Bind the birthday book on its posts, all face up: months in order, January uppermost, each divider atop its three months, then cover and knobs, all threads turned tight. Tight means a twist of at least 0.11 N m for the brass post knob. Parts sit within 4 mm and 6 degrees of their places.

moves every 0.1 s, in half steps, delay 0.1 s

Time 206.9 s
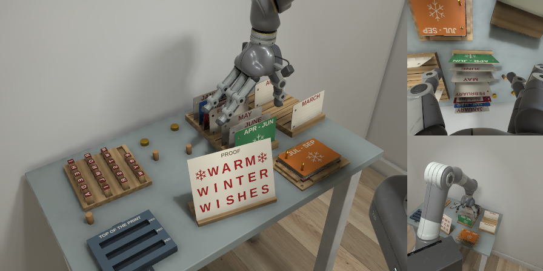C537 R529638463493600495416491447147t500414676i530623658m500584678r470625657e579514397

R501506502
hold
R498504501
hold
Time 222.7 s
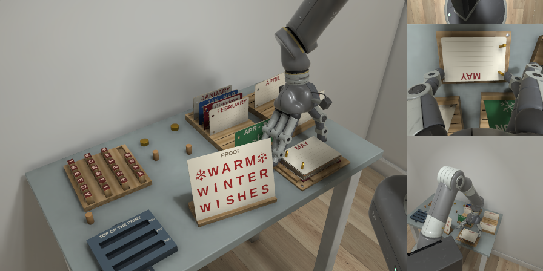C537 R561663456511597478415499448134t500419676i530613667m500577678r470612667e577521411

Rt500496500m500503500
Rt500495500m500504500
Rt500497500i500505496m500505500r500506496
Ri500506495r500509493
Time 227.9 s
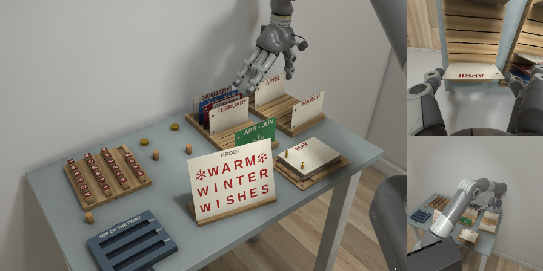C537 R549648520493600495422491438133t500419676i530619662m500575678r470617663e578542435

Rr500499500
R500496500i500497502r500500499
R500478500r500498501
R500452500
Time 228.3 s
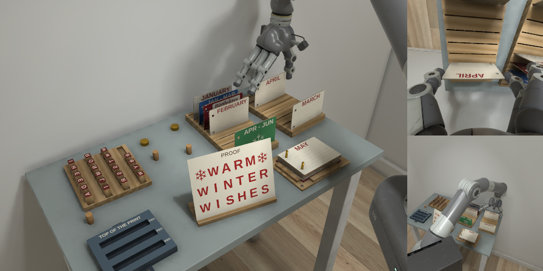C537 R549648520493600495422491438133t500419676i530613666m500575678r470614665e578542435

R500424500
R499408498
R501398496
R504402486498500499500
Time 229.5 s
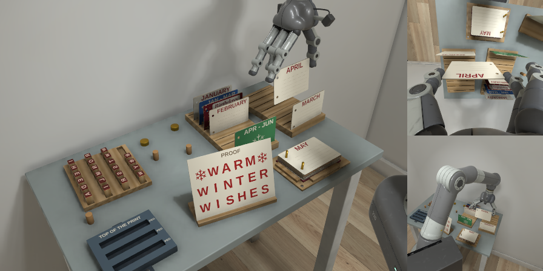C537 R557621485500599487420492441133t500419676i530612667m500575678r470612667e585517408

R523514397489502493500
R523514397489502493500
R523514397491502492500
R521518397492502494500
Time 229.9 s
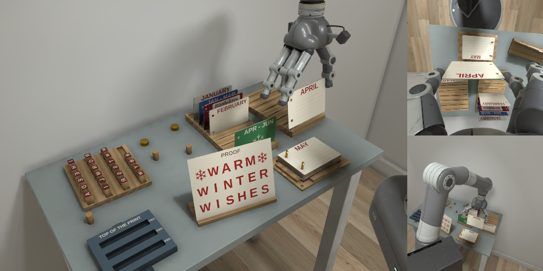C537 R563624462505598482418493443133t500419676i530612667m500575678r470612667e588511394

R520534406492504494500
R518552421492502494500
R508564456
R499568490
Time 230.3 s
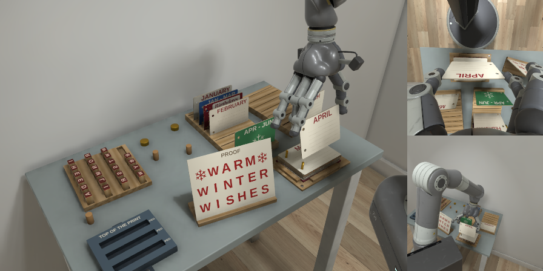C537 R567633443508597477417494444133t500419676i530612667m500575678r470612667e591508385

R490556516498502501500
R481538529500504500500
R478528532501504498500
R476528532503504497500
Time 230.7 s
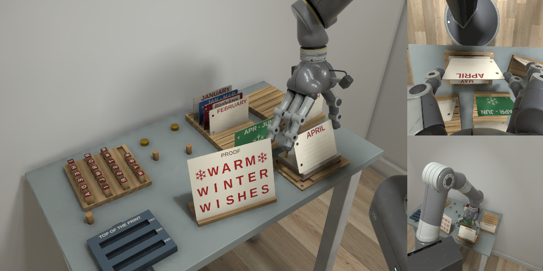C537 R564644447508597476416494446133t500419676i530612667m500575678r470612667e586511394

R478532530503504497500
R482538522503502497500
R488542516505502496500
R493538511505502496500
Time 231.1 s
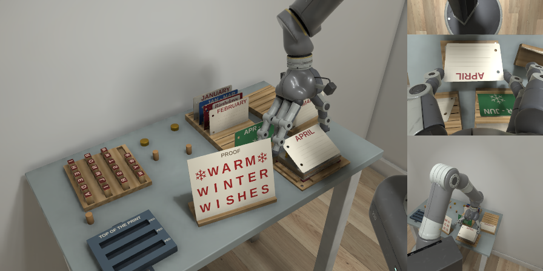C537 R560652453511597477415497448133t500419676i530612667m500575679r470612667e581516402

R497522505
R498508501
hold
hold
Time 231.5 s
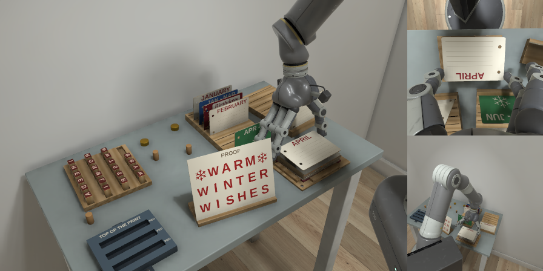C537 R559656454512597479414499448133t500419676i530612667m500575679r470612667e578518406

R507498508500498500500
R513500515
R510504512
R502506506
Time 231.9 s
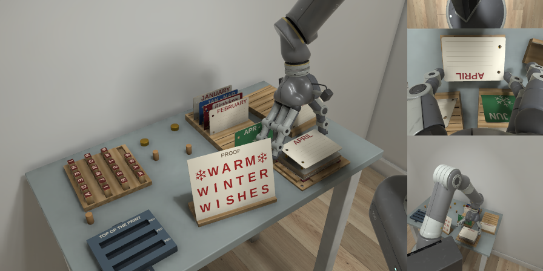C537 R560656456512597479415499448133t500419676i530612667m500575679r470612667e578518406

R499508502
R500512500
R500520500
R500526500m500497500
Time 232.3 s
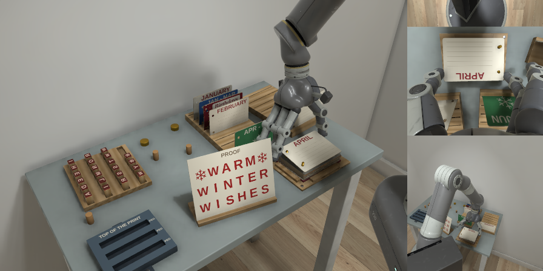C537 R560659456512597479415499448133t500419676i530612667m500575679r470612667e578519408

R500518500499500502500t500501500m500499500
Rt500499500m500501500
Rt500498500m500502500
Rt500496500m500503500
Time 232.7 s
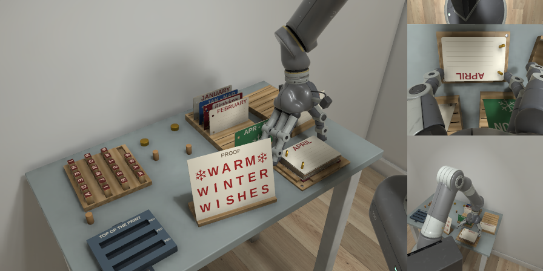C537 R561662456511597478415498448135t500418676i530612667m500577678r470612667e577521410

Rt500495500m500504500
Rt500497500i500506496m500505500r500506496
Rt500499500i500509493m500504500r500509493
Ri500509493r500509493
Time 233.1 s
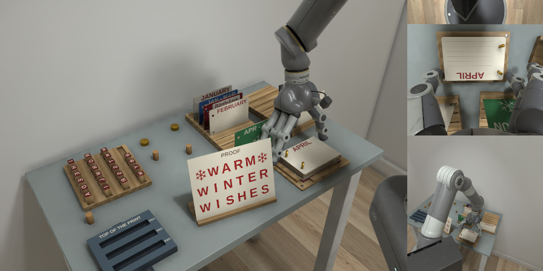C537 R560662456511597478415498448145t500414676i530615665m500582678r470615665e577521410

Ri500507494r500507494
hold
Ri500503498r500503498
hold
hold
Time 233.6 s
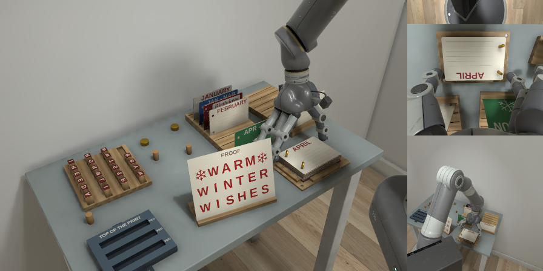C537 R560662456511597478415498448146t500414676i530624657m500583678r470624657e577521410

R500478500505500503500
R502454499510500505500
R503426497514500511500
R499406498517500516500
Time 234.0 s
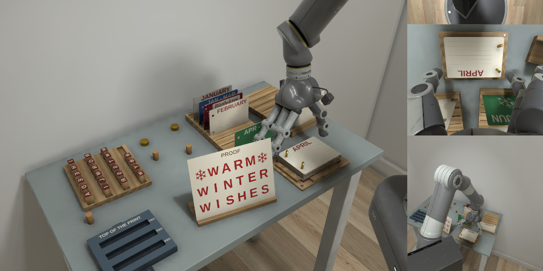C537 R560657456509598482415498447146t500414676i530625657m500583678r470625657e579517406

R491398505518498518500
R476408511515498516500
R444442523508500512500
R414478526500500508500
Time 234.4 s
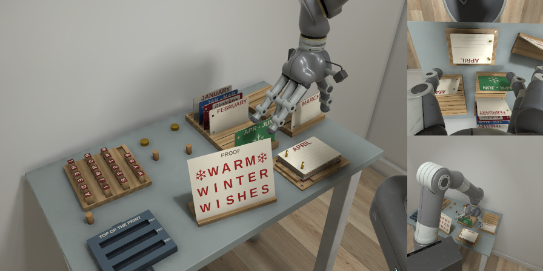C537 R558636457497600495416495446146t500414676i530625657m500583678r470625657e590508387

R400498507
R404506485499500502500
R428518484
R453530495
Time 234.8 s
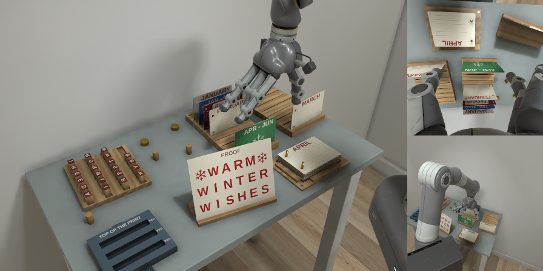C537 R538634459493600495416492446146t500414676i530625657m500583678r470625657e584510391

R476528503
R492514502
R501506502
R501504502
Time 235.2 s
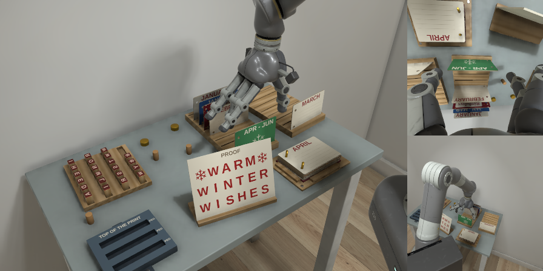C537 R531639459493600495416492446146t500414676i530625657m500583678r470625657e580512395

hold
R500500500
hold
hold
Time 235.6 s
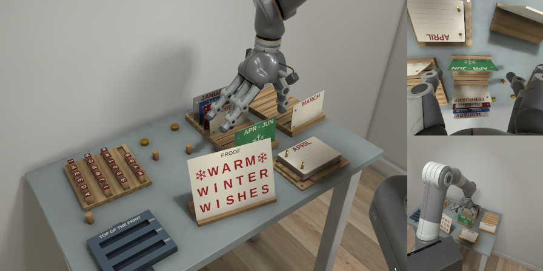C537 R531639459493600495416491446146t500414676i530625657m500583678r470625657e580513395

R500518500
R500536500500498500500
R500544500
R500538500
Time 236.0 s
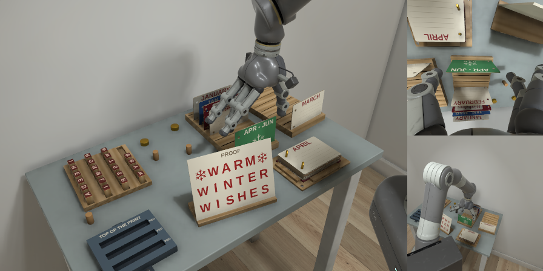C537 R531643459493600495416491446146t500414676i530625657m500583678r470625657e579514397

R501522498
hold
hold
Rt500505500m500496500
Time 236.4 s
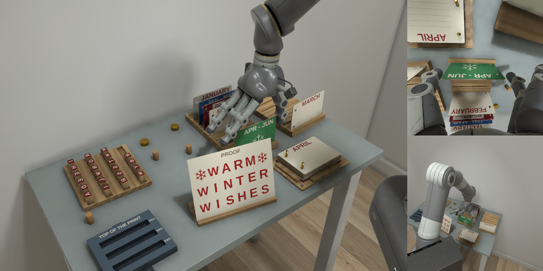C537 R531649459493600495417491446146t500414676i530625657m500583678r470625657e577515400

Rt500512500m500488500
Rt500512500m500488500
Rt500503500m500500501
Rt500498501i500498502m500498502r500498502
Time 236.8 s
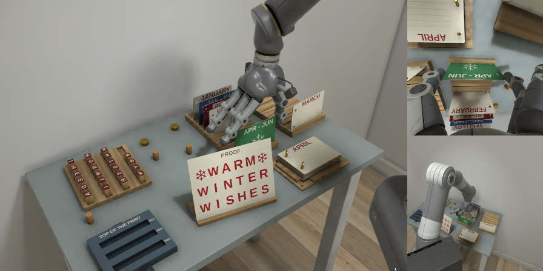C537 R531649459493600495417491446132t500421676i530625657m500577678r470625657e577515399

Ri500496504m500496502r500496504
Rt500501501i500495505m500493501r500495505
Rt500503500i500495504m500495500r500495504
hold
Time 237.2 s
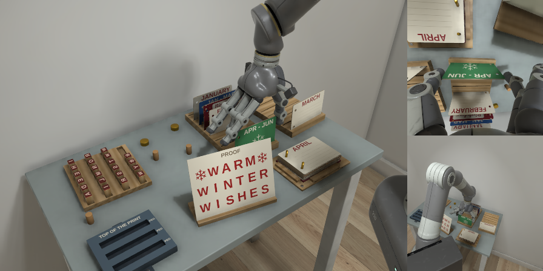C537 R531649459493600495417491446134t500419676i530621660m500576679r470621660e577515399

R501496502m500497500
R500478500t500503501
R500456500i500503498r500503498
R500430500
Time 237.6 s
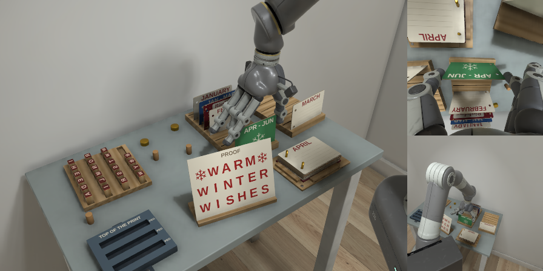C537 R531647459493600495417491446133t500419676i530614666m500576678r470614666e578514398

R500412500
R501402498
R507406496498500499500
R533440486491498492500
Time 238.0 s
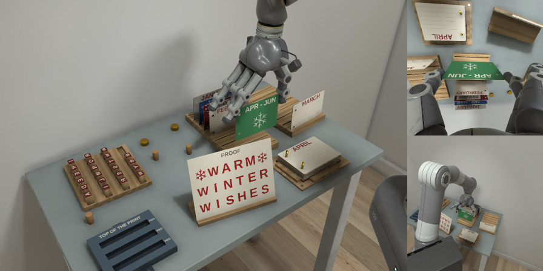C537 R532629459492600496417491445133t500420676i530617664m500576678r470617664e584510390

R563478475483498486500
R579510466478498484500
R587528461476498484500
R589538463476498484500
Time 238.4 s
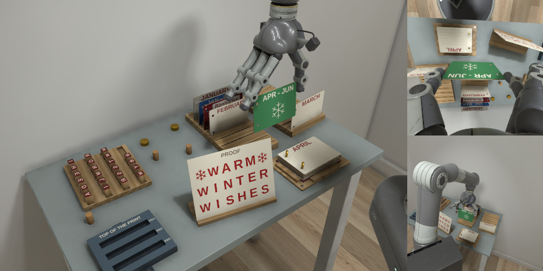C537 R543621453500599486417492445133t500420676i530617663m500576678r470617663e587508386

R587540463478496482500
R578550466480496483500
R563562473483498486500
R536566487e490518543
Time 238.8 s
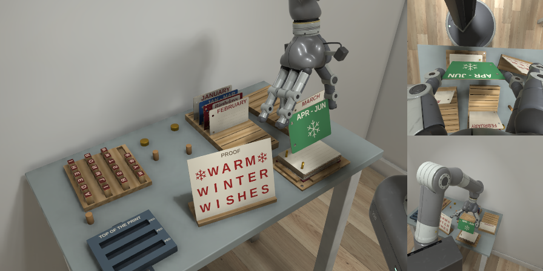C537 R562630445512595471417493444133t500420676i530617663m500576678r470617663e587509390

R507560502497500497500
R488542516499502498500
R477528528
R476526532501502498500
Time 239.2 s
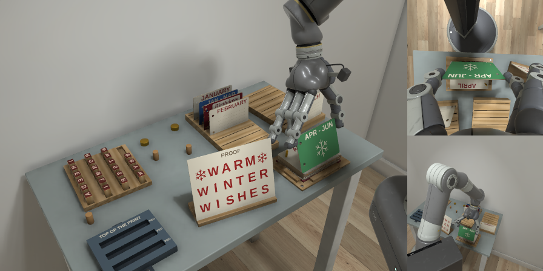C537 R565642445515593467417494445133t500420676i530617663m500576678r470617663e584514399

R480530529503504497500
R483536526503504497500m500494501
R485538521503504497500
R488540514505502496500
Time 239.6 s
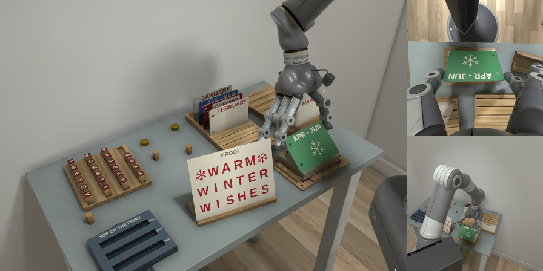C537 R561649452517593467415496447133t500420676i530617663m500576678r470617663e579519407

R492538509505500496500
R495522504
R499506502
hold
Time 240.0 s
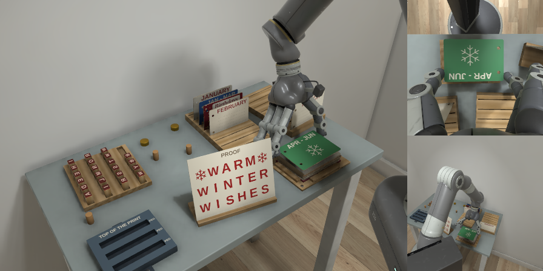C537 R559657454519593469415500448133t500420676i530617663m500576678r470617663e575522412

hold
R507500508499500502500
R515502516
R512504513499500502500
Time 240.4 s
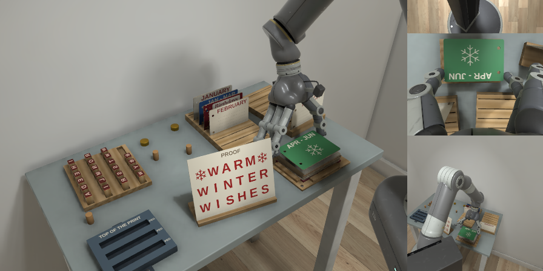C537 R559656455518593469415499448133t500420676i530617663m500576678r470617663e575522412

R503506503
R499506498
R500510500
R500518500
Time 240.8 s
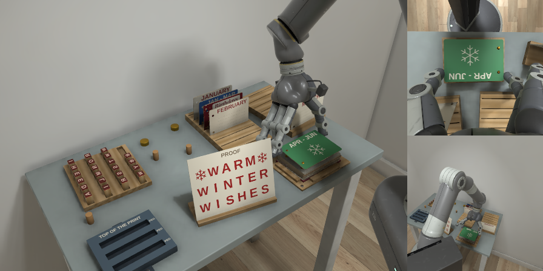C537 R561658456517593468415498448133t500420676i530617663m500576678r470617663e576523414

R500524500t500502500m500496501
R500516500t500501500m500499500
R500506500t500499500m500501500
Rt500498500m500502500
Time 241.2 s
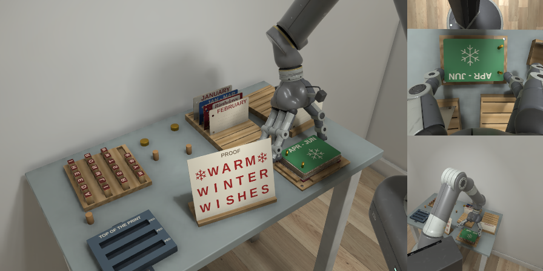C537 R561662456517593468415498448133t500419676i530617663m500576678r470617663e575525416

Rt500496500m500503500
Rt500496500m500504500
Ri500503497m500505500r500503497
Ri500505495m500504500r500505495
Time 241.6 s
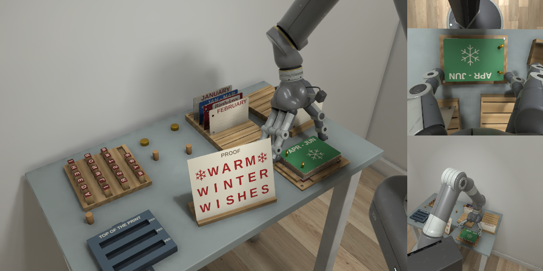C537 R561662456517593468415498448142t500415676i530617663m500580678r470617663e575525416

Ri500506495r500506495
Ri500505496r500505496
hold
Ri500501499r500501499
hold
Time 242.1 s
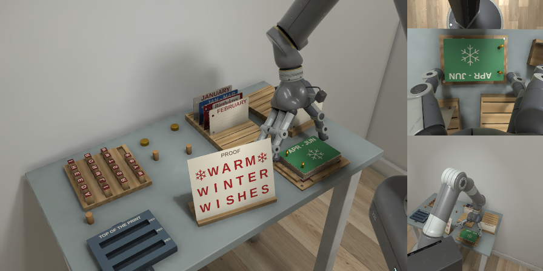C537 R561662456517593468415498448146t500414676i530624658m500584678r470624658e575525416

hold
R500482500505500503500
R501462498511500507500i500502498r500502498
R503438495519500513500
R503422497524500518500
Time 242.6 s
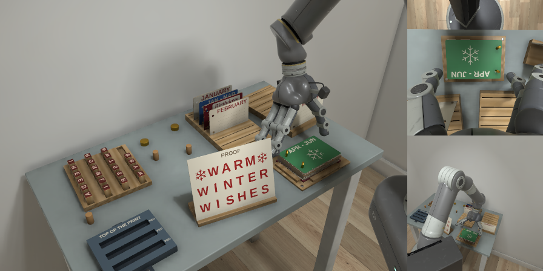C537 R561656456513596474415497447146t500414676i530623659m500584678r470623659e577522412

R506410505525500520500i500503497r500503497
R511412515525498520500
R520432546520496517500
R530456572512494513500
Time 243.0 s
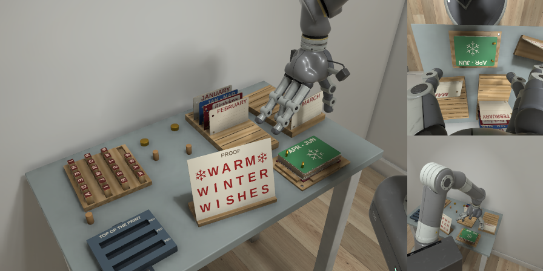C537 R562638459499600493416495446146t500414676i530622659m500584678r470622659e589510392

R535480590504492507500
R537494593499492504500
R534502592499492502500
R532506586498492501500
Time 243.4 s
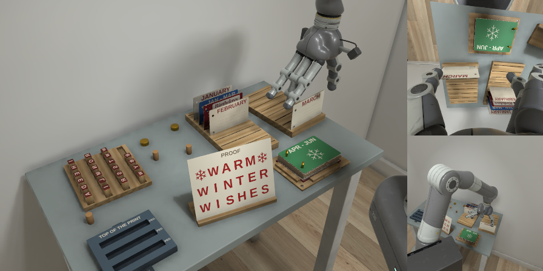C537 R570633478494600495420492441146t500414676i530622659m500584678r470622659e591512397

R518520561
R503532537
R494526516502500501500
R497512505
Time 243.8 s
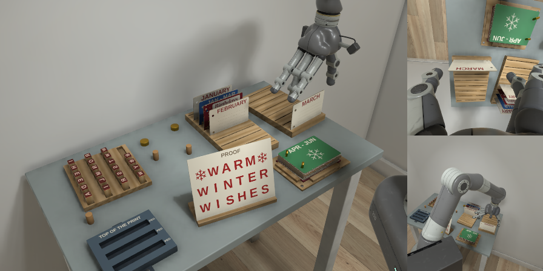C537 R573638491494600494422491438146t500414676i530622659m500584678r470622659e590518410

R500504500
R498502501
R498502501
hold
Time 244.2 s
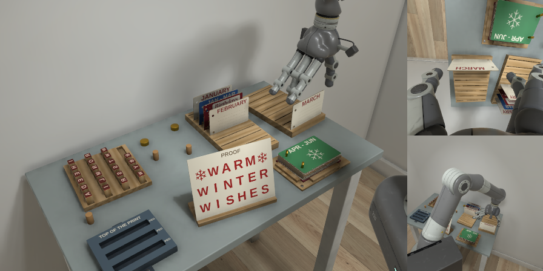C537 R572639491493600495422491438146t500414676i530622659m500584678r470622659e590519412

hold
hold
R500518500
R500534500
R499542498500498500500
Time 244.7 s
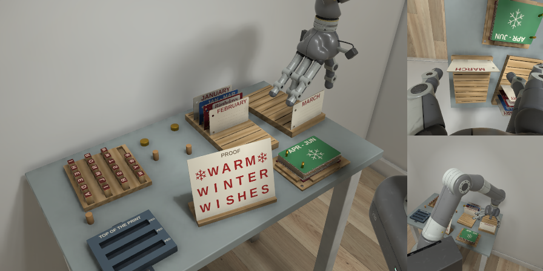C537 R572642491493600495422491438146t500414676i530622659m500584678r470622659e590519412

R501538498
R501522498
R500508500
hold
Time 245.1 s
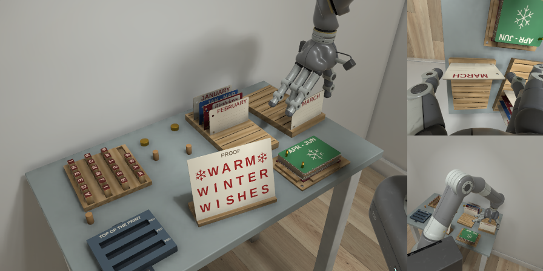C537 R572649491493600494422491438146t500414676i530622659m500584678r470622659e589521416

Rt500504500i500502498m500495500r500502498
Rt500512500m500487500
Rt500512500
Rt500507500i500503497m500499500r500503497
Rt500498501i500502498m500495502r500502498
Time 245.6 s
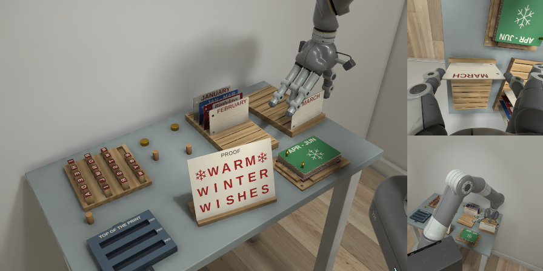C537 R572649491493600495422491438133t500421676i530621660m500577677r470621660e589521416

Ri500499500r500499500
Rt500500501i500499501m500491502r500499501
Rt500503501i500499501m500494501r500499501
hold
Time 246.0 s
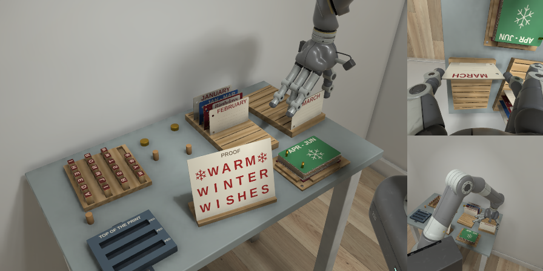C537 R572648491493600495422491438133t500418676i530617663m500575678r470617663e589521416

hold
R500476500i500499500r500499500
R500448500
R502422499
R501406498i500495503r500495503
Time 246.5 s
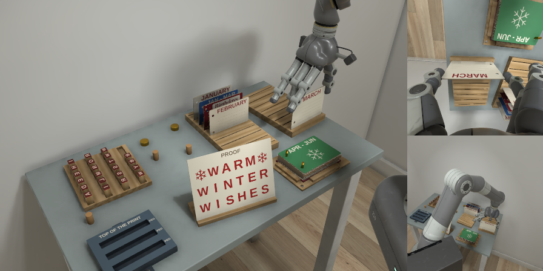C537 R572643491493600495422491438133t500419676i530616664m500575678r470616664e590520413

R498396494498500499500
R497402484495500497500
R493444450489502491500
R487492416481504485500
